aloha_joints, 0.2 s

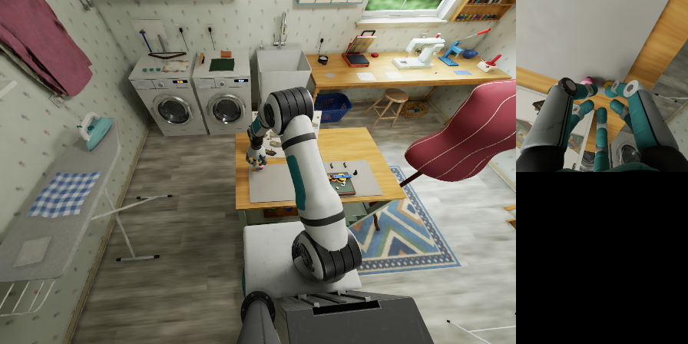R joints -14 52 93 0 34 -42, 604 145 99, 0 -1 -100, 56 83 -1, 29, tips 0 -25 146, 20 -7 145, 12 17 145, -13 17 145, -20 -6 145. Torso joints 889. Base. Camera 4 196 941, 53 -5 -84, -9 -100 1
[-0.243, 0.915, 1.627, 0.005, 0.600, -0.741, 0.18, 0.000, -0.025, 0.146, 0.020, -0.007, 0.145, 0.012, 0.017, 0.145, -0.013, 0.017, 0.145, -0.020, -0.006, 0.145, 0.889, 0.000, 0.000, 0.000]

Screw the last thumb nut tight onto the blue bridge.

[-0.266, 0.985, 1.573, 0.018, 0.581, -0.859, 0.23, 0.000, -0.027, 0.147, 0.025, -0.009, 0.147, 0.015, 0.021, 0.147, -0.016, 0.021, 0.146, -0.025, -0.008, 0.147, 0.889, 0.000, 0.000, 0.000]
